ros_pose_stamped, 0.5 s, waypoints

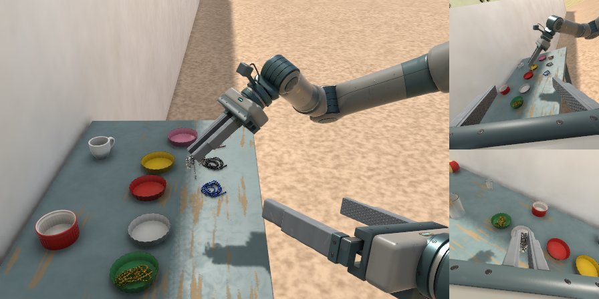R 740 -122 1008, 73 39 -56, 46 -89 -1, 15. L 558 231 1136, 52 -81 -27, -84 -43 -32, 128. Camera 671 634 1472, 1 -86 -52, -100 0 -1
right_pose: {position: {x: 0.7397, y: -0.1219, z: 1.0075}, orientation: {x: -0.858, y: -0.208, z: -0.456, w: 0.114}}
right_gripper: {position: 0.0147}
left_pose: {position: {x: 0.5580, y: 0.2312, z: 1.1362}, orientation: {x: 0.622, y: -0.498, z: 0.571, w: 0.196}}
left_gripper: {position: 0.1280}

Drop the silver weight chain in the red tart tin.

right_pose: {position: {x: 0.8798, y: -0.2225, z: 0.9959}, orientation: {x: -0.866, y: -0.103, z: -0.486, w: 0.059}}
right_gripper: {position: 0.0000}
left_pose: {position: {x: 0.5581, y: 0.2312, z: 1.1361}, orientation: {x: 0.622, y: -0.498, z: 0.571, w: 0.196}}
